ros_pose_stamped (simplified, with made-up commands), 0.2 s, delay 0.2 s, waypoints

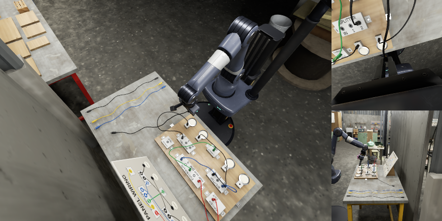R 430 42 189, -28 -3 -96, 2 -100 2, 11. Base. Camera 841 326 1008, -32 -39 -87, -80 60 3
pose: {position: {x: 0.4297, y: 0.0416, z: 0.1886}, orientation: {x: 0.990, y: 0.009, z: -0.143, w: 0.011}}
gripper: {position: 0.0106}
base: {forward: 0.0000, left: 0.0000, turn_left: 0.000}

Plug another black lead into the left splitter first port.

pose: {position: {x: 0.4559, y: 0.1623, z: 0.1882}, orientation: {x: 1.000, y: 0.009, z: 0.016, w: 0.006}}
gripper: {position: 0.0000}
base: {forward: -0.0001, left: -0.0005, turn_left: 0.000}
